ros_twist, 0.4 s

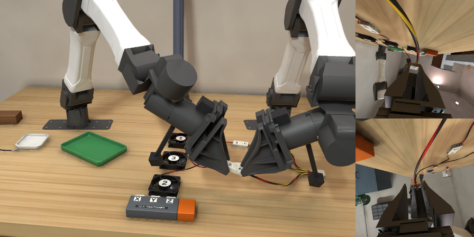R 411 91 879, 11 84 -53, -99 14 2, 42. L 415 137 870, -14 -88 -45, 99 -13 -4, 22. Camera 1000 4 1240, -91 -1 -41, -1 100 0

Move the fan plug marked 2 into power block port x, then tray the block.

right_twist: {linear: {x: 0.004, y: 0.031, z: -0.011}, angular: {x: 0.00, y: 0.00, z: 0.00}}
right_gripper: {position: 0.042}
left_twist: {linear: {x: -0.002, y: 0.001, z: 0.000}, angular: {x: 0.00, y: 0.01, z: 0.00}}
left_gripper: {position: 0.012}
